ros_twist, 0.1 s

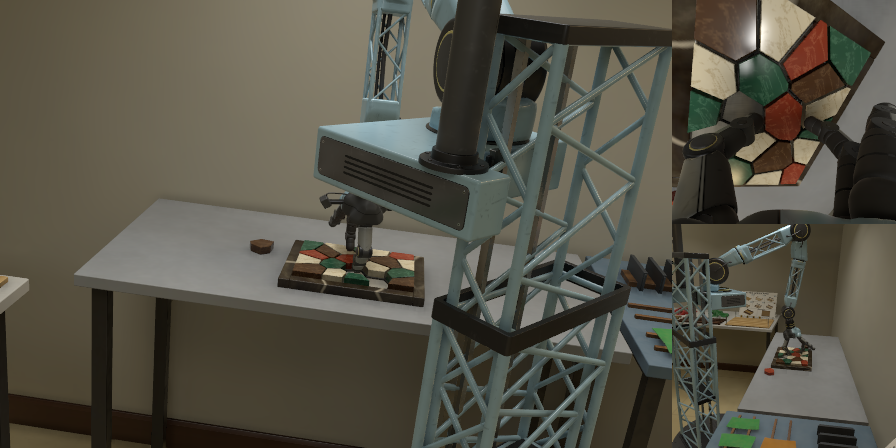R 494 -207 51, 21 -11 -97, 84 -48 23, 55, tips 0 -41 176, 30 117 164, 0 38 178, -30 117 164. Base. Camera -647 968 681, 68 -66 -33, -67 -74 11

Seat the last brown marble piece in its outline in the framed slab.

twist: {linear: {x: 0.001, y: -0.001, z: 0.023}, angular: {x: 0.00, y: 0.00, z: 0.00}}
gripper: {position: 0.056}
thumb: {thumb_x: 0.000, thumb_y: 0.000, thumb_z: 0.000}
index: {index_x: 0.000, index_y: 0.027, index_z: -0.031}
middle: {middle_x: 0.000, middle_y: 0.000, middle_z: 0.000}
ring: {ring_x: 0.000, ring_y: -0.013, ring_z: 0.003}
cmd_vel: {linear: {x: 0.000, y: 0.000}, angular: {z: 0.00}}
